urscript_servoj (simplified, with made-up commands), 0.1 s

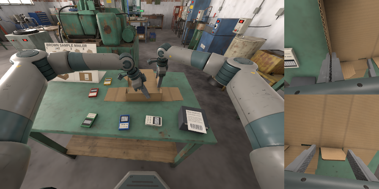R joints 93 22 -91 74 -97 83 -39, 767 -116 36, 20 1 -98, 98 4 20, 90. L joints 97 27 -97 105 100 -59 -12, 579 -30 53, 2 -44 -90, 100 3 1, 2. Torso joints 553. Base. Head 1 43. Camera 138 1 483, 73 1 -69, 2 -100 0
right: servoj([1.6152, 0.3766, -1.5840, 1.2963, -1.6933, 1.4513, -0.6867])
right: rq_move(75)
left: servoj([1.7001, 0.4690, -1.6923, 1.8331, 1.7477, -1.0315, -0.2164])
left: rq_move(250)
set_torso([0.553])
set_base([0.000, 0.000, 0.0000])
set_head([0.0158, 0.7537])

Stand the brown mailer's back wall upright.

right: servoj([1.6174, 0.3774, -1.5797, 1.2940, -1.6638, 1.4783, -0.6934])
left: servoj([1.6937, 0.4682, -1.6965, 1.8308, 1.7435, -1.0269, -0.2108])
left: rq_move(255)
set_base([0.000, 0.000, -0.0003])
